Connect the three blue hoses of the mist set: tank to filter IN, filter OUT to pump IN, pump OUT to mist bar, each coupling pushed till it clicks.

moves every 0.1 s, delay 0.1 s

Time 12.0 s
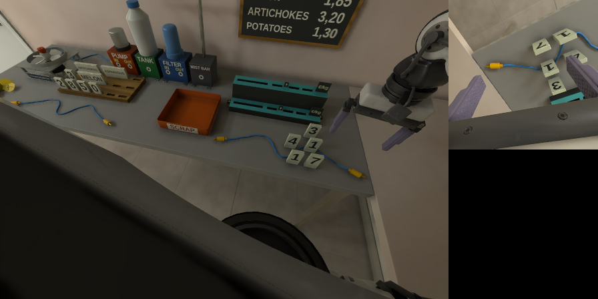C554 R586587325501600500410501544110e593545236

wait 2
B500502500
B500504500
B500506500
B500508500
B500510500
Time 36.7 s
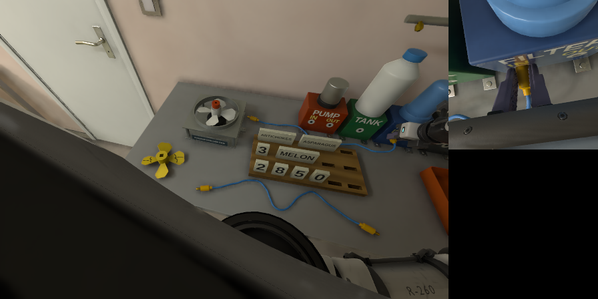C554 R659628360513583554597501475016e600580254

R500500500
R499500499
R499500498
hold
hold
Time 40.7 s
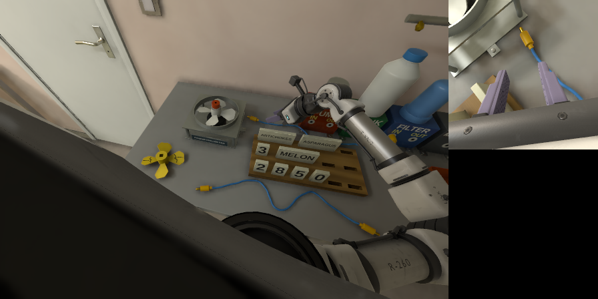C554 R542621381450576542565500576040e598587272

R474508533501488501500
R488508529501491501500
R498506521501494501500
R502503511
hold
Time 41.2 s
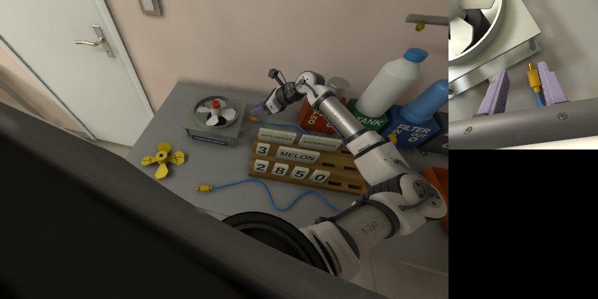C554 R533624394442574533550500586040e592590288

R501500500
R501500499500500500500
hold
R500501500
R501506501500499500500
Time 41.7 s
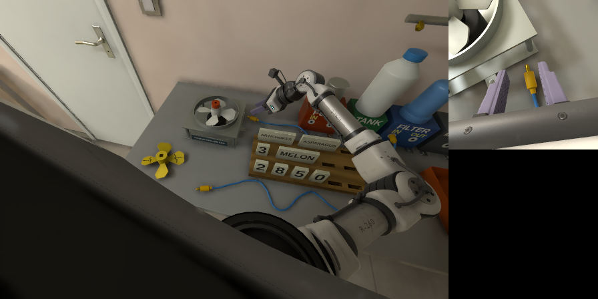C554 R533625394442574533550500586040e592590288

R501513502500498500500
R502523502500497500500
R502529502500496500500
R501526501500497500500
R500518500
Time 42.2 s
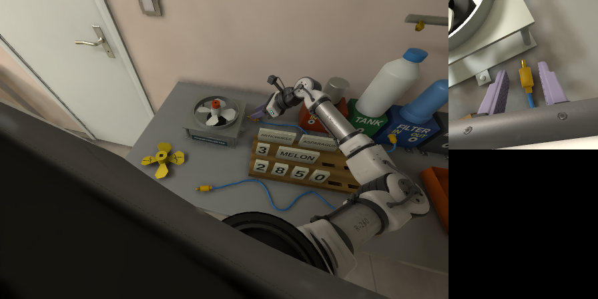C554 R534635395440574531546500589040e590596289

R500510500
hold
hold
hold
R500499500500500500460
hold
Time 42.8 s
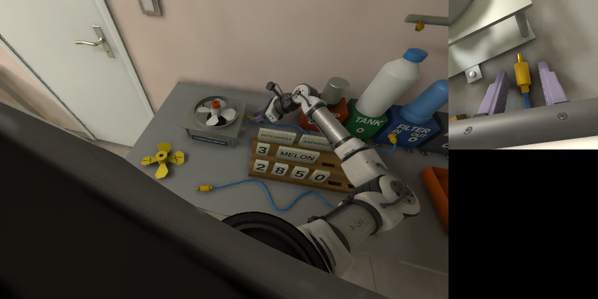C554 R534638395440574530546500589040e590598289

R500500500
hold
hold
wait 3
R500493500
R500483500
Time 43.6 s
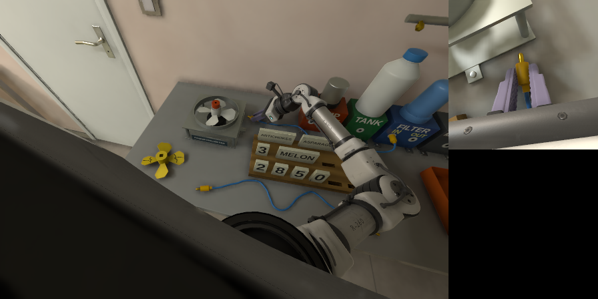C554 R534638395440574530546500589017e590597289

R500467500
R501455500
R502447502500504500500
R502446503500508500500
R503446505500512500500
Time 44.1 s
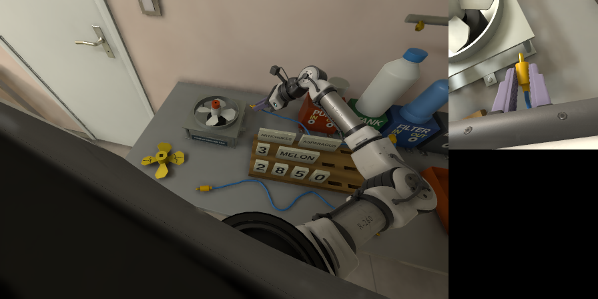C554 R535617396442574533549500587017e592585290

R506447506500515500500
R511449507500516500500
R518453505500516500500
R530463498500516500500
R541476489500516500500
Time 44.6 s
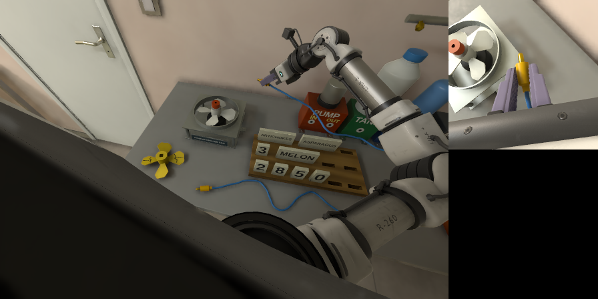C554 R541591398453575547570500571017e594568285

R547489481500517500500
R548498477500516500500
R548503476500516500500
R548506475500516500500
R548506475500516500500
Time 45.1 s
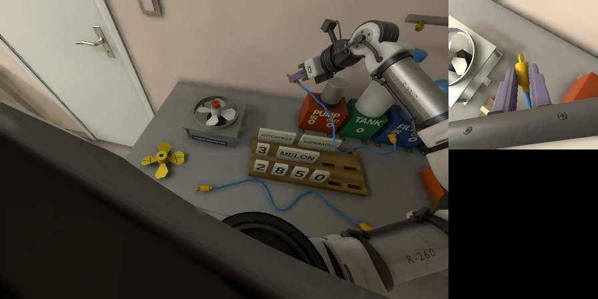C554 R565587388468574559588500547017e599566264

R547506475500516500500
R547508475499516500500
R547511476499516500500
R546516476500515500500
R545520477500514500500
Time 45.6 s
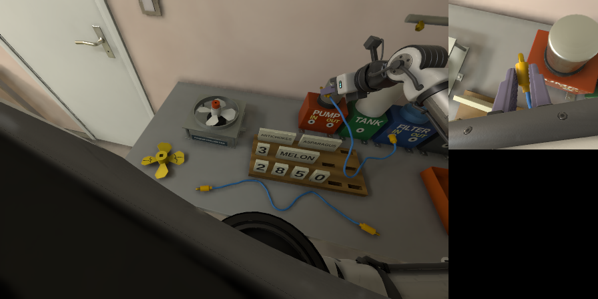C554 R590592375487574565598500520017e599566246

R543524477500513500500
R542528478500512499500
R540531479500512499500
R538534480500512500500
R537535481499511500500
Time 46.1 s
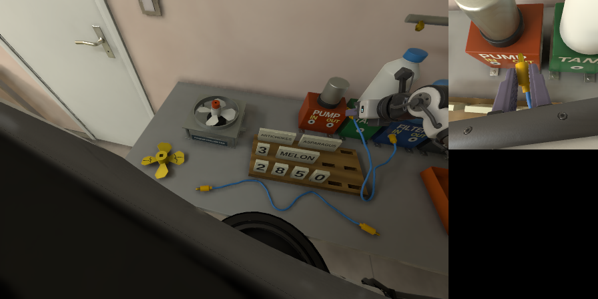C554 R612606363502574567600500497017e598573234

R537535482500511500500
R535535488500511500500
R529535495500511500500
R518528503499507499500
R508519507500504499500
